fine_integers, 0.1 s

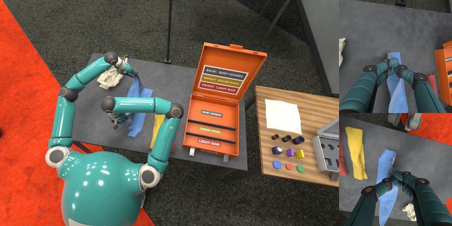R 356 2 206, 14 0 -99, -29 96 -4, 0, tips 0 -5 146, 12 4 146, -12 5 148. L 692 12 204, 33 -36 -88, -20 -93 30, 0, tips 0 1 145, 12 -2 145, -12 -6 147. Base. Camera -22 -301 1124, 46 4 -89, 17 -98 5
35557,152,20582,-4427,29708,-240,0,0,-452,14553,1151,434,14621,-1152,475,14811,69232,1236,20426,27420,-2084,5167,0,0,127,14493,1152,-158,14547,-1151,-583,14706,0,0,0

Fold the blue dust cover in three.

35499,1647,18782,-4592,29731,-638,37,0,925,13887,1152,-506,14196,-1151,-940,14156,69247,2726,18516,27520,-2453,4919,59,0,-2701,12513,1152,1827,13369,-1152,1806,13388,3,8,0
